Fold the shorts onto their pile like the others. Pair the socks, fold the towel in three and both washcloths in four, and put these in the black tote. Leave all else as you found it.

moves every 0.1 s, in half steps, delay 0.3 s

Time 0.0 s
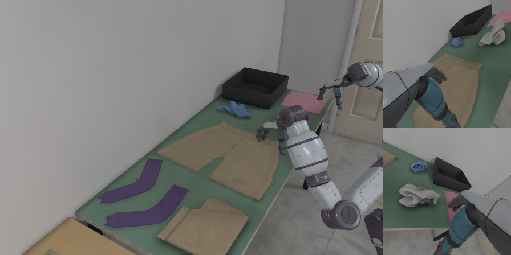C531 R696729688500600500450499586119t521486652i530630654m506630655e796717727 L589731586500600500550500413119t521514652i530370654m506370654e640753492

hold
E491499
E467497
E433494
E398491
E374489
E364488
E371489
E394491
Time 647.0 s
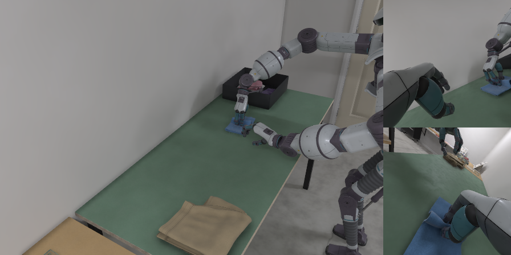C531 R569762691499600499457498410010t521535654i530564655m506566655e671655749 L567732603459573555561567457040t521472654i530412655m506412654e657647484

Rt504538486i498477489m501490494
Rt505541484i498474487m501488493
hold
hold
Rm501488494
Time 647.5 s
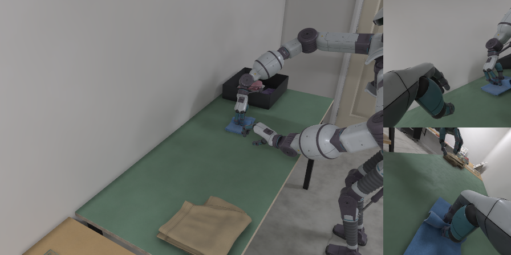C531 R569762691499600499457498410005t521538654i530562655m506564654e671655749 L567732603459573555561567457040t521472654i530412655m506412654e657647484

hold
hold
Rt505539484
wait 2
R500496500
R500484500
R500466500m502488494
R500454500
R498440501
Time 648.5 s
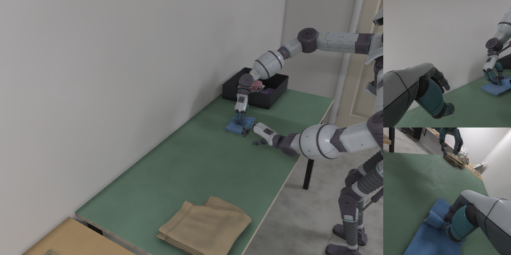C531 R569762691499600499457498410004t521539653i530563655m505563654e671654749 L567732603459573555561567457040t521472654i530412655m506412654e657647484

R500438500
R500432500
R500432500
R499428503
R500428504
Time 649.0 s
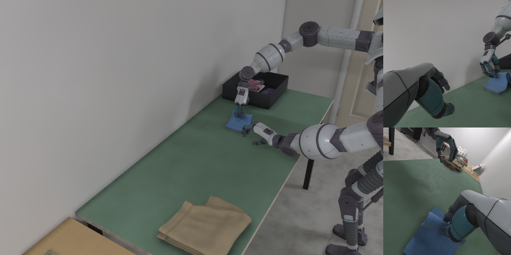C531 R569749691499600499457498410004t521539653i530563655m504562654e672646751 L567732603459573555561567457040t521472654i530412655m506412654e657647484

R501428506
R500432509
R501438511
R499446512
R499456512503494501500
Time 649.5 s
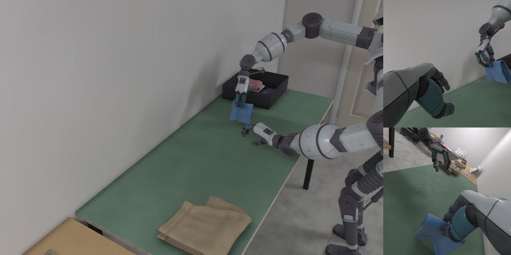C531 R569731692499600499457499410004t521539653i530563655m504562654e674633753 L567732603459573555561567457040t521472654i530412655m506412654e657647484

R500462513507488501500
R501468515510482501500
R502468520513480502500
R503470523513480502500
R503470526513482502500
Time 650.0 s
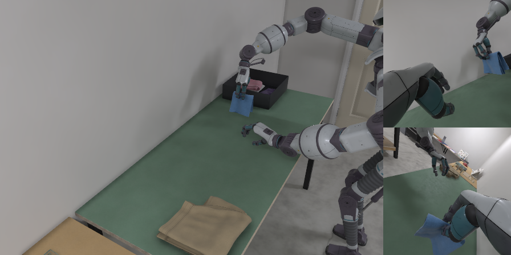C531 R569719696498600502462501408004t521539653i530563655m504562654e676626754 L567732603459573555561567457040t521472654i530412655m506412654e657647484

R503474530511482503500t504540484
R504476532513482502500
R504482537513480502500
R504484537513480502500
R505490538510482501500
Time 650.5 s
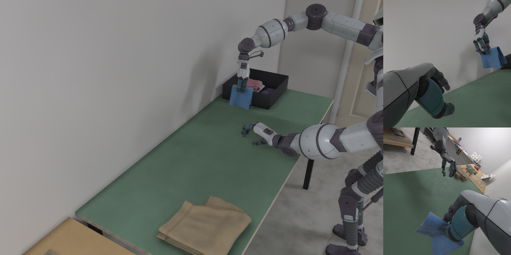C531 R570712703494599511478509403003t522539654i530563655m504562654e677621753 L567732603459573555561567457040t521472654i530412655m506412654e657647484

R505490534510486501500
R504496528508488502500
R502498521507492501500
R501500511504496500500
R499498503
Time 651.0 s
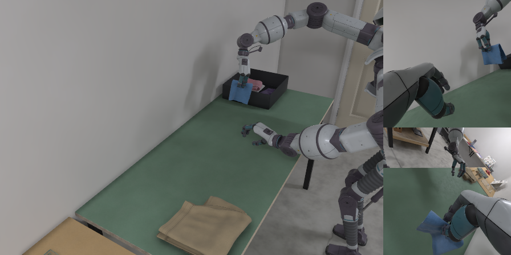C531 R570708712489598519492518402003t523539654i530563655m504562654e678619754 L567732603459573555561567457040t521472654i530412655m506412654e657647484

hold
hold
hold
hold
hold
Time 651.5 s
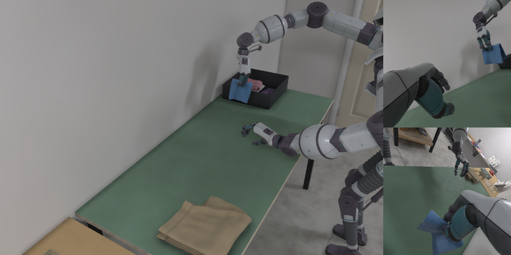C531 R571708714489597521495520402003t523539654i530563655m504561654e678619754 L567732603459573555561567457040t521472654i530412655m506412654e657647484

hold
hold
hold
R502498508503496501500
R503498519505492502500
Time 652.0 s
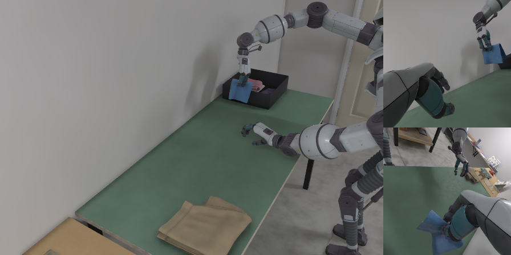C531 R571708714489597521495520402003t523539654i530563655m504561654e678618754 L567732603459573555561567457040t521472654i530412655m506412654e657647484

R505496529508488502500
R507494537510486501500
R507492546511484503500
R507494551513482502500
R509496554513480502500
